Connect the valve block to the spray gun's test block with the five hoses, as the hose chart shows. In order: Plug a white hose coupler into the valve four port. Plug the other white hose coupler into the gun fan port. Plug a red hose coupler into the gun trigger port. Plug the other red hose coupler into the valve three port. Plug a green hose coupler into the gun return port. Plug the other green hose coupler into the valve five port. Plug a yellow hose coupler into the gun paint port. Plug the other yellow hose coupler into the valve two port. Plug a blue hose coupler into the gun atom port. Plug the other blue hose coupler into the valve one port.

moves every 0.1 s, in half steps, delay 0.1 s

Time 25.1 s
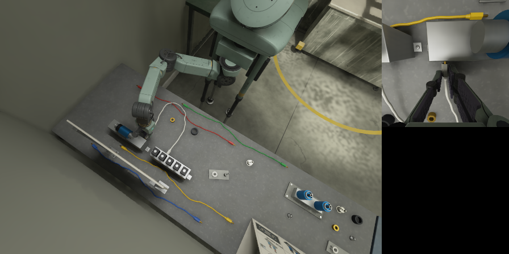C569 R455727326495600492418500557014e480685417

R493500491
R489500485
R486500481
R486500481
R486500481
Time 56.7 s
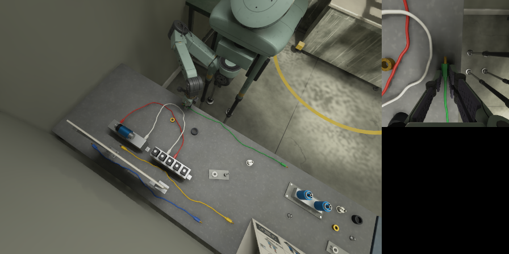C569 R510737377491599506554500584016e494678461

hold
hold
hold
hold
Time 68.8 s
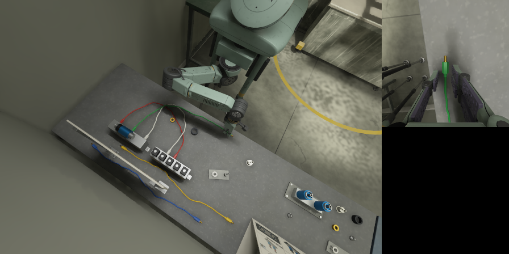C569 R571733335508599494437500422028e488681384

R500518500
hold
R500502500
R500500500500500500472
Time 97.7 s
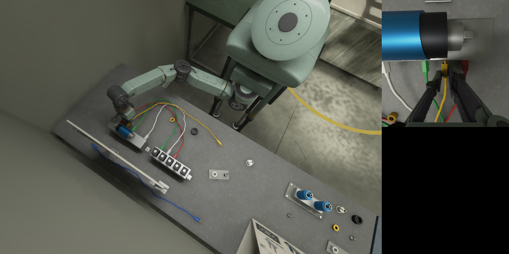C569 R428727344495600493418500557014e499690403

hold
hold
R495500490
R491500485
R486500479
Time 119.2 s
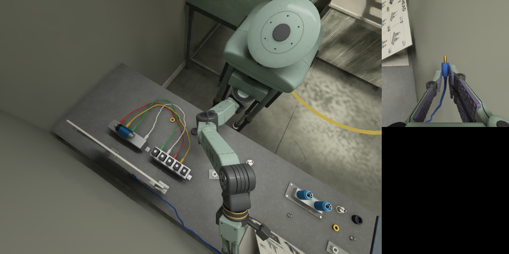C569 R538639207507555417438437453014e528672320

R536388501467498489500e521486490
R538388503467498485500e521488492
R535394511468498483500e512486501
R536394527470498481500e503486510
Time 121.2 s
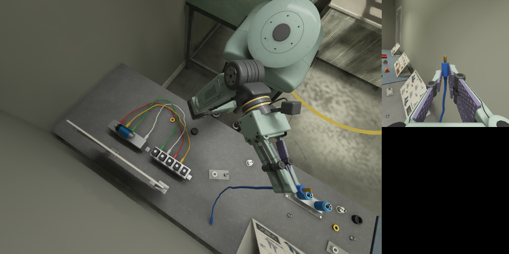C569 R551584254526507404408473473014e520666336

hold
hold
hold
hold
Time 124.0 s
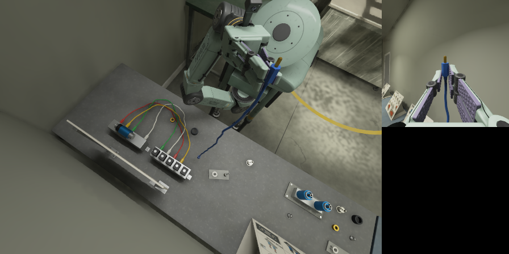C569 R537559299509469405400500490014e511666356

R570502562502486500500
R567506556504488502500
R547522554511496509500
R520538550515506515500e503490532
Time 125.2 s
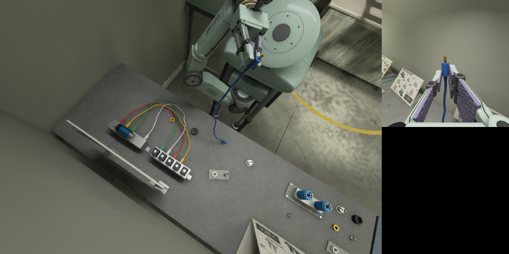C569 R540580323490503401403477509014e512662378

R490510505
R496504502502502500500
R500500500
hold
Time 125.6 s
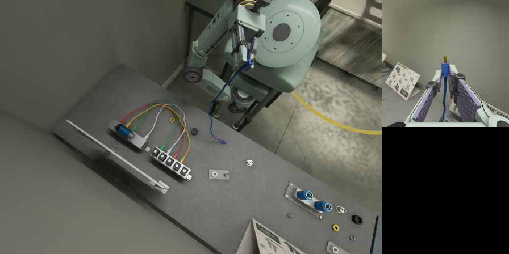C569 R538582324487507401404475511014e513662383

hold
hold
hold
R500500498
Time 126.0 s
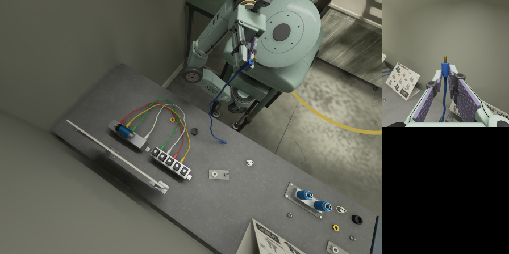C569 R538582324487507401404475511014e513662383

hold
hold
hold
hold
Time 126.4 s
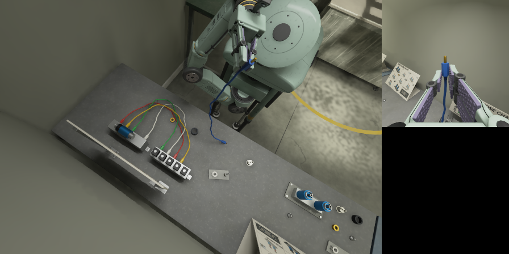C569 R538582324487507401404475511014e513662383

hold
hold
R493506509500504504500e502502524
R486514519503510510500e501506532
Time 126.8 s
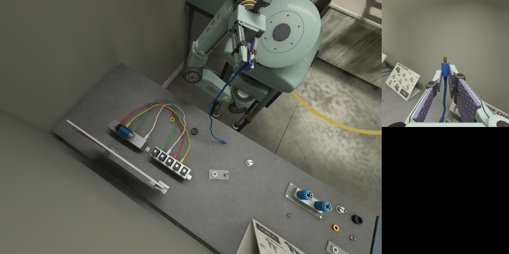C569 R538582324486507401404475511014e513662383

R473524536505518514500e496510526
R464532547510522517500e493512517
R451544556514526519500e490518523
R443550563518528519500e490522529
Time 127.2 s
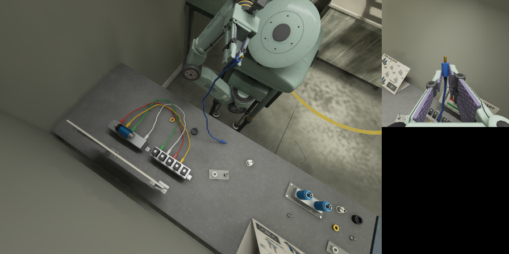C569 R532588332473509404410464522014e512664389

R436558568519530516500e490528543
R435564566519530512500e493536563
R431568566521530506500e502544588
R429570564520528502500e516548611
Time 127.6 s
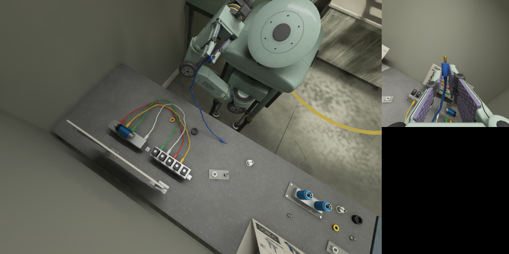C569 R519601346452517414420451535014e510671398

R429572562520524498500e531550622
R431572558518522496500e542550619
R431574556517522492500e552546610
R428574554515520491500e561540603
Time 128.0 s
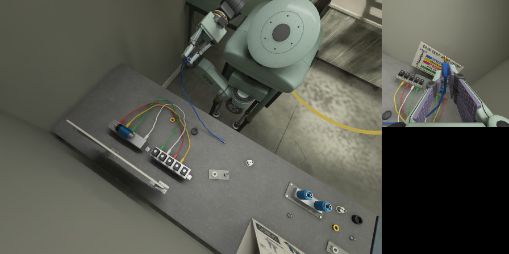C569 R504616358438528427427446542014e515681421

R430576552515518489500e568534592
R428578552515518487500e569528578
R428580550515518483500e547526552
R432578546513516483500e525526530
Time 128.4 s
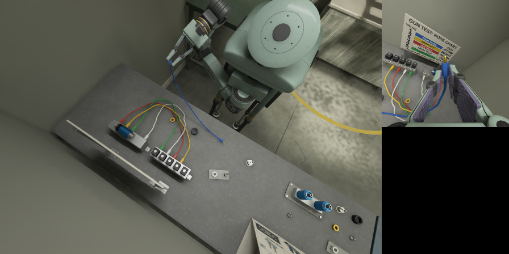C569 R489632370432541440428448546014e528689441

R431582538514516481500e529518528
R431586534514516481500e526514524
R434588526514516479500
R437594516512514479500
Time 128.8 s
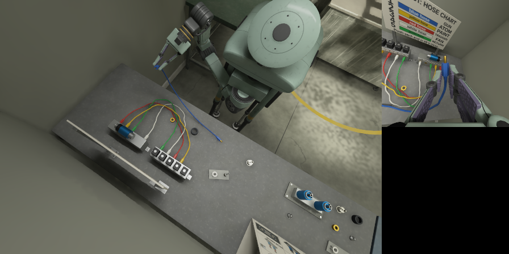C569 R475649377432556452426454550014e534693447

R438598503512514477500
R445596493512512475500
R452596480512510473500e489496491
R459598465510510473500e493486491
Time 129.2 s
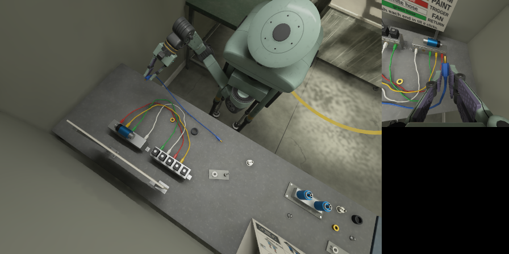C569 R462670378440571463424463553014e532697446

R468594453508508473500
R475592442506504475500
R480588433504502476500
R485586425504502474500
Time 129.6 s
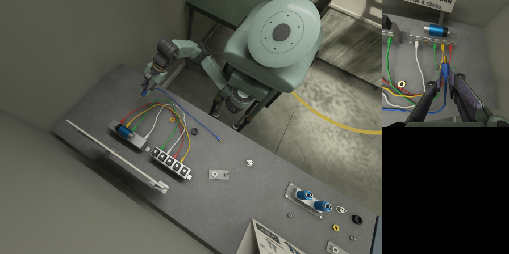C569 R455690367454583470420475555014e527696442

R489582423504502474500
R489582421504500476500
R489582421502498476500
R489582425502498478500
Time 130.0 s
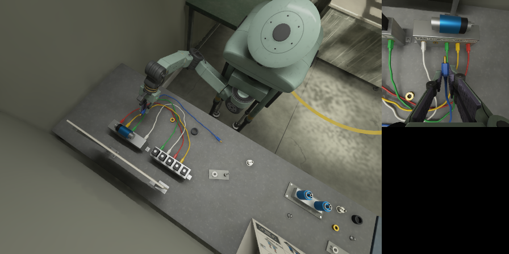C569 R452708351470591473417489555014e517698433

R490582437502500480500
R492582449503500484500
R493564470
R495544486500502498500
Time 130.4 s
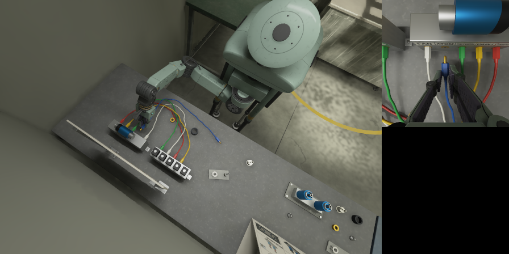C569 R450725338483595474416500554014e508703423

R498522496
hold
hold
hold
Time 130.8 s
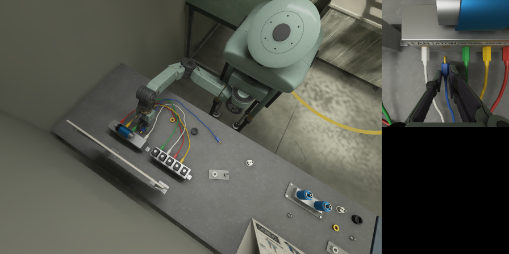C569 R450729338483595474416500555014e507706422

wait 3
R500498498504500498500
R497496494510502495500
R493494491515502491500
R491492489521504486500
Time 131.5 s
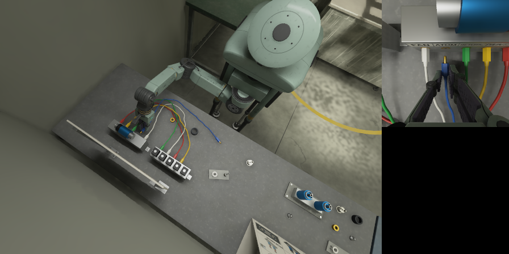C569 R449729337485597479417500556014e506704420

R491492487521504486500e481452439
R491492485519502488500e492448449
R491494485e490464457
R488498483504500498500
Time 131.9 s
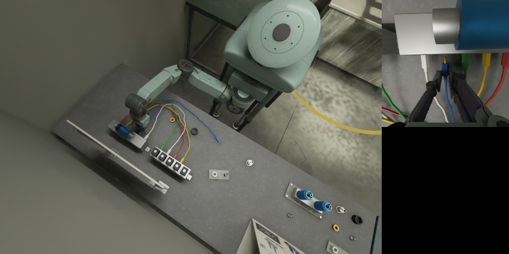C569 R447727334495600492418500557014e503695409

R493500489
hold
hold
R495500490
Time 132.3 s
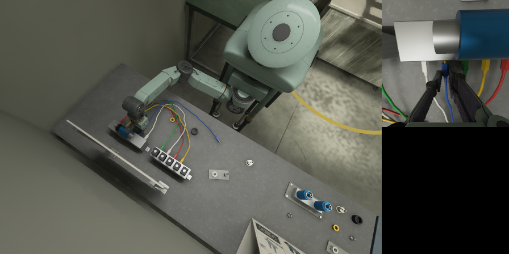C569 R446727332495600494418500557014e502693405

R491500485
R488502481
R488502481
R488502479
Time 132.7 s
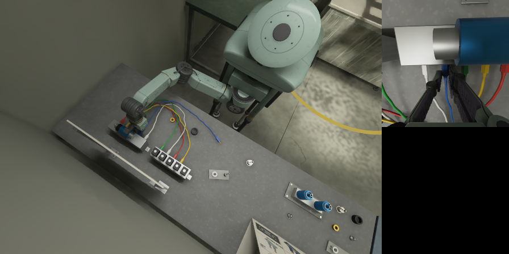C569 R445727331496600494418500557014e501693403

R488502481
R495500492
R500500496
R502500500
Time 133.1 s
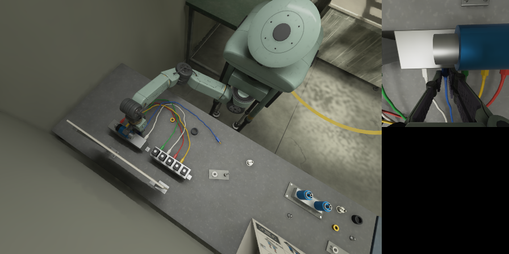C569 R445727330496600494418500557014e500693401

R502500502
R502500502
hold
R502500502500500500500
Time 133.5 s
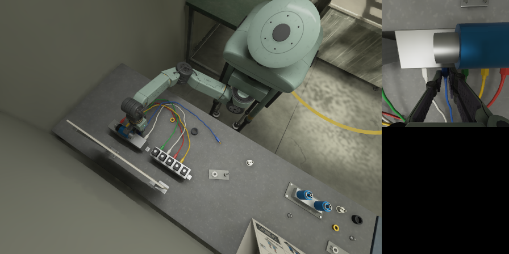C569 R445727330495600493418500557014e501693403

hold
R500500500
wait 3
R500500502500500500513
hold
hold
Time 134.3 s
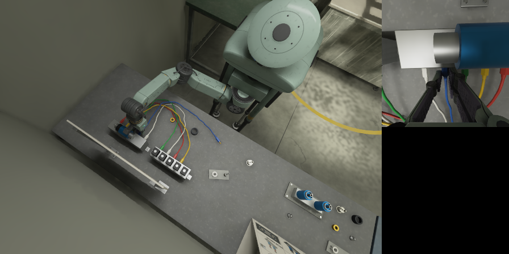C569 R445727330495600493418500557015e501693403

hold
hold
R504486502
R508470505
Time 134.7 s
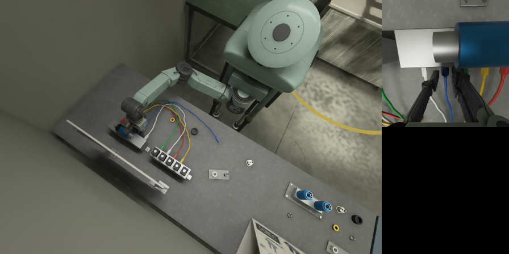C569 R445727330495600493418500557028e501693403

R527456510501496506500
R547450508499490516500
R569458504500482524500
R578476499500478528500
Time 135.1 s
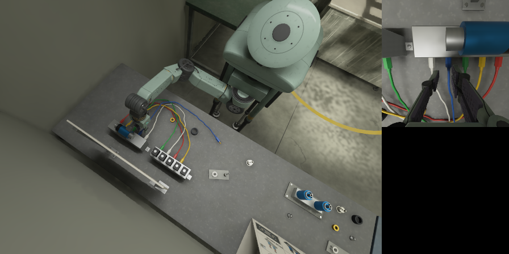C569 R450720332490599493416495555028e504689407

R586488495498476528500
R592490492498472526500
R602490493500468520500
R608492493501466514500
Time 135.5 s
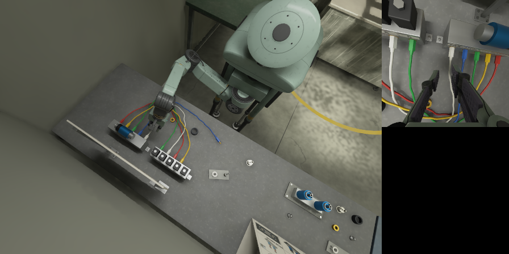C569 R468715331470595489411477540028e511687420

R614494492503464506500
R614498494506464497500
R616500494509462491500
R616502492511462489500
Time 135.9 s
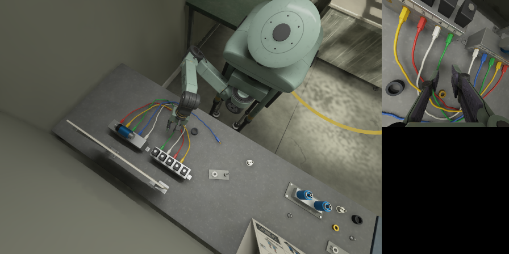C569 R491714330467593483406470516028e515687425

R616506492511462487500
R614510492511464485500
R612514494511464483500
R616518494510464481500
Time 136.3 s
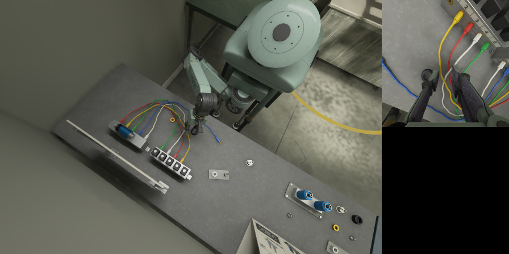C569 R515715328478596483403476489028e514686423

R614524494510464479500
R610528492510466479500
R602536493510466479500
R590540494508468481500
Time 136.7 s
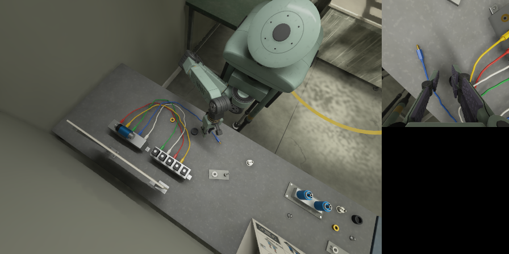C569 R538720327494599487407490464028e509686415

R564540496505474486500
R536534497501482492500
R518522498502490496500
hold
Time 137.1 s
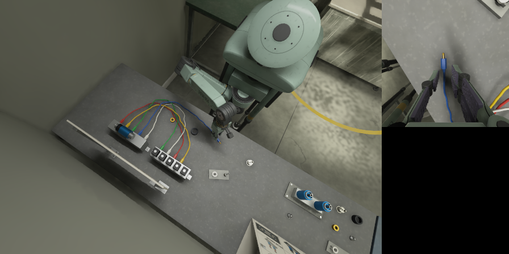C569 R552728326505599491415499447028e504688408

hold
hold
hold
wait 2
R496506496500498500512
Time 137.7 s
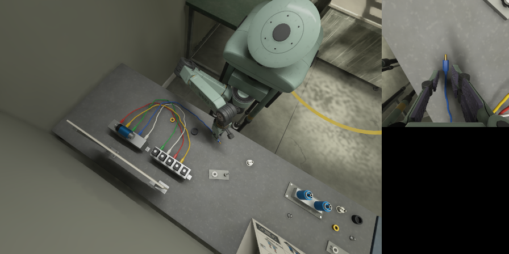C569 R553729326506599491416500445028e504689407

R493516491
R491526489
R493530491498498500500
R495528494
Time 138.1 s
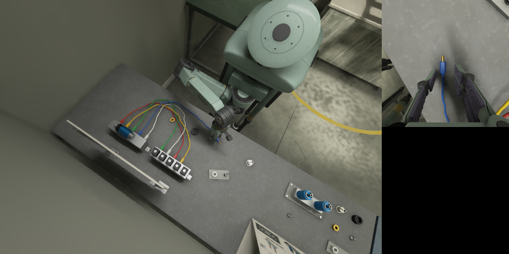C569 R552733325506599492417500445040e503690406

R500522498500500500461
R502512502
R504504504
R505500506
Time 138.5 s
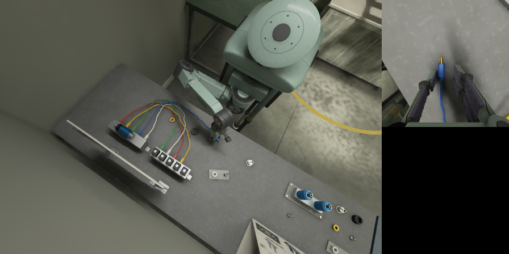C569 R552737324506599491417500444033e502692406

R506500505
R506500503
R506500503
hold
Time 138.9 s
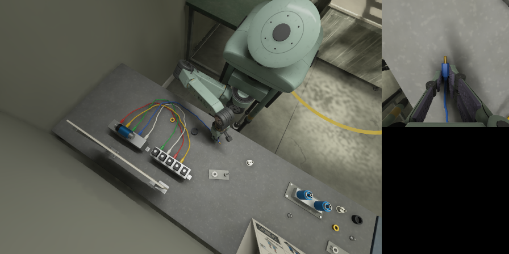C569 R553737325506599491417500444015e502692406

hold
hold
hold
hold
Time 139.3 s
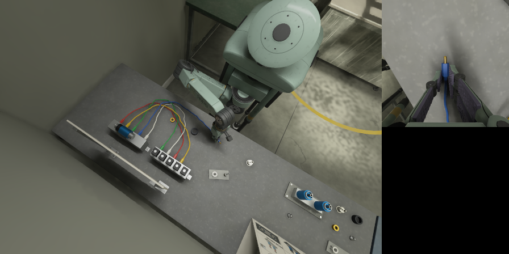C569 R553737325506599491417500444015e502692406

R500482500
R496462498498502502500
R485438491496510504500
R473422486497520506500
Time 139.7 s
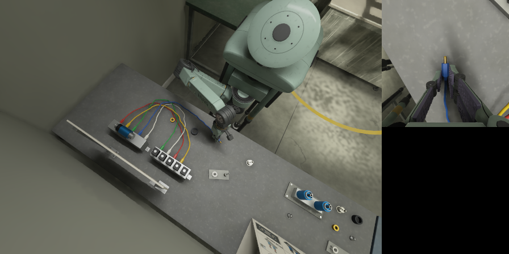C569 R553732325505599490416499445015e503691406

R458406480495528508500
R450404476493532511500
R443406471491536511500e511464485
R441418467491536511500e502476476
